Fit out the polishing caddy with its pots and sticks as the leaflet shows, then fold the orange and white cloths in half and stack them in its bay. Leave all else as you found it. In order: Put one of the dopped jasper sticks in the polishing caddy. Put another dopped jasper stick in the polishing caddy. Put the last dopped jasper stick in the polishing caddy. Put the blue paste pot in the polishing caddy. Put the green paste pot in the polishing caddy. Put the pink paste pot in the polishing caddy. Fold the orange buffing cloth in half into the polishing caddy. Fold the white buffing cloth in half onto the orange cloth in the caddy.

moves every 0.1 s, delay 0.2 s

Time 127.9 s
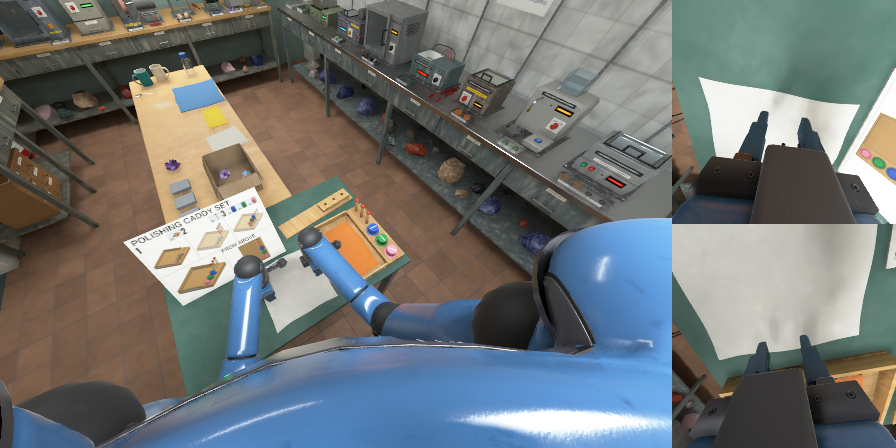C557 R479710338500600500450500587045e534648280 L438710315500600499449500586044e445651235 E488557

R500514501 L500514500
R500507501500500500489 L500507500500500500490
L500505500
R500504501500500500490 L500505500500501499490
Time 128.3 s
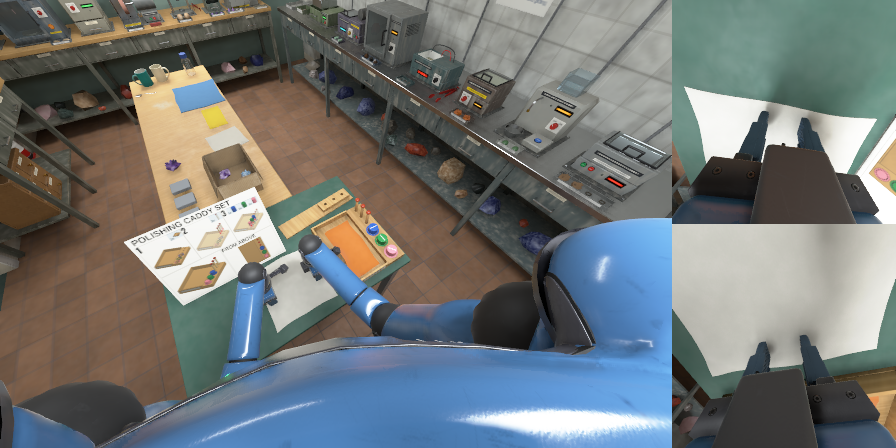C557 R479715339500600500450500587045e533648281 L438715315499600500449500586044e444651236 E488557

R500504501500501500500
L500505500500501500490
R500504501500501500490 L500505500500501500490
R500504501500501500490 L499505501500501499490
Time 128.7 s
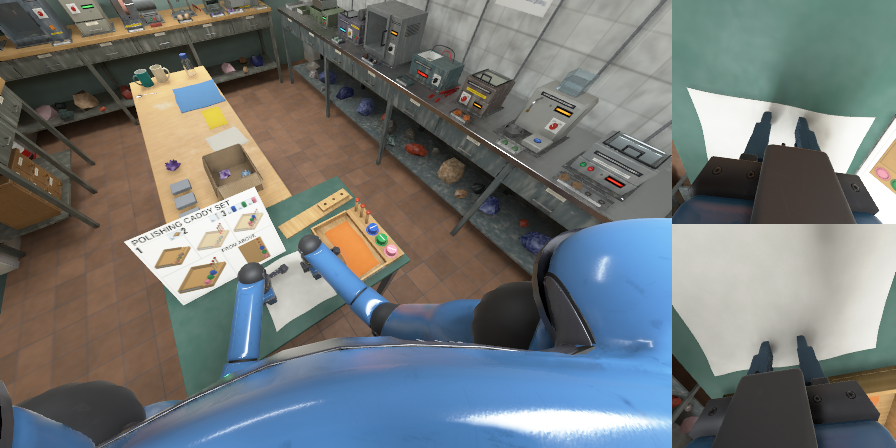C557 R479715339500600500451500587036e533648281 L438715315499600500450500587029e444651236 E488557

R500504501500501500490 L499505501500501499490
L499505501500501500490
R500504501500500500490 L499505501500500500490
R500504501500500500490 L499505501499500500493
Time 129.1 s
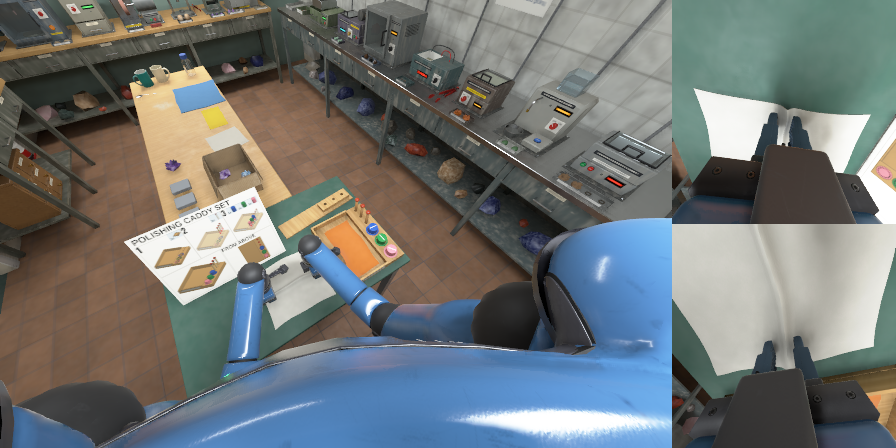C557 R479715339500600500452500587021e533648281 L438714315500600500452500587012e444651236 E488557

R500504502500500500490 L499505501499500500494
R500503502500500500490 L500504500
R500501502500500500490 L500502499
R500497501500500500493 L500498499
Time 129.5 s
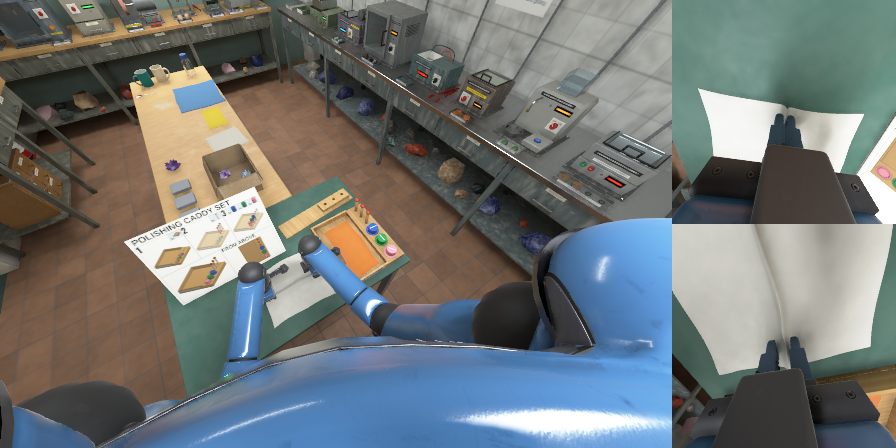C557 R479714339500600500451500587010e533648281 L438714315499600500451500587003e444651236 E488557

R500491500500500500495 L500492499
R500486500 L500486500
R500484500 L500484499
R501488499 L500488499
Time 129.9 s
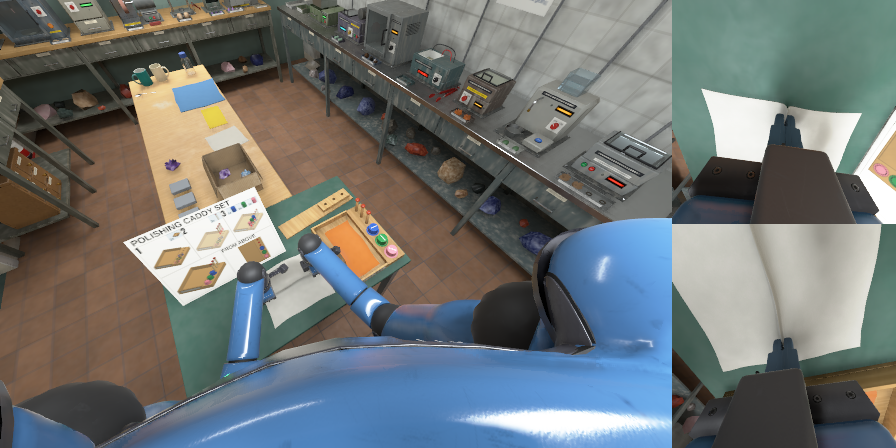C557 R479710338500600500451500587003e534648280 L438710314500600500451500587003e445651235 E488557

L500495500
hold
hold
hold
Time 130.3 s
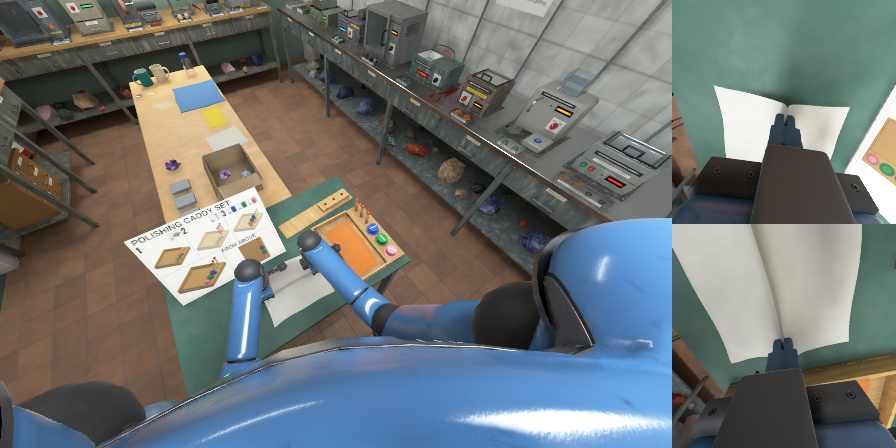C557 R479708338500600500451500587003e534648280 L438708314500600499451500587003e445651235 E488557

hold
hold
R500492500501500501500 L500492500502500501500
R499482500503500502500 L500482500504500502500
